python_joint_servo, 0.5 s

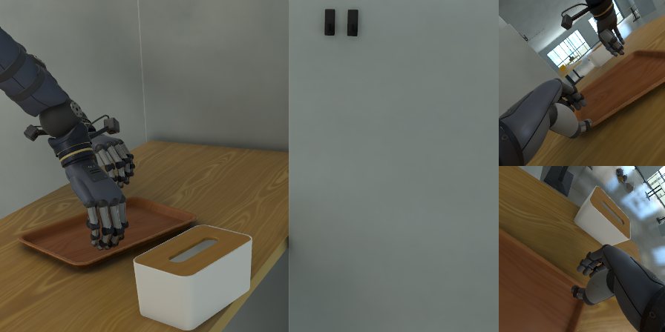R joints 11 99 -61 110 35 -48 114, 308 -579 804, -9 7 -99, 45 -89 -10, 29, tips 15 25 124, 21 69 125, 4 69 125, -12 70 122, -28 72 109. L joints 45 -7 -94 75 1 -22 51, 385 -319 808, 17 -46 -87, -31 81 -49, 26, tips 15 -26 125, 21 -67 125, 4 -67 125, -12 -68 122, -28 -70 109. Torso joints 714. Camera 66 -1748 1291, 39 87 -30, 91 -41 -2
right.servo_j([0.188, 1.723, -1.066, 1.924, 0.608, -0.838, 1.998])
right.gripper.move(0.029)
right.move_thumb(0.015, 0.025, 0.124)
right.move_index(0.021, 0.069, 0.125)
right.move_middle(0.004, 0.069, 0.125)
right.move_ring(-0.012, 0.070, 0.122)
right.move_little(-0.028, 0.072, 0.109)
left.servo_j([0.793, -0.124, -1.636, 1.302, 0.016, -0.390, 0.885])
left.gripper.move(0.026)
left.move_thumb(0.015, -0.026, 0.125)
left.move_index(0.021, -0.067, 0.125)
left.move_middle(0.004, -0.067, 0.125)
left.move_ring(-0.012, -0.068, 0.122)
left.move_little(-0.028, -0.070, 0.109)
torso.move(0.714)

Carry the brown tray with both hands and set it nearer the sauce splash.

right.servo_j([0.172, 1.614, -1.078, 1.838, 0.535, -0.842, 2.020])
right.move_index(0.021, 0.069, 0.126)
left.servo_j([0.716, -0.135, -1.613, 1.198, -0.052, -0.301, 0.870])
left.move_middle(0.004, -0.068, 0.125)
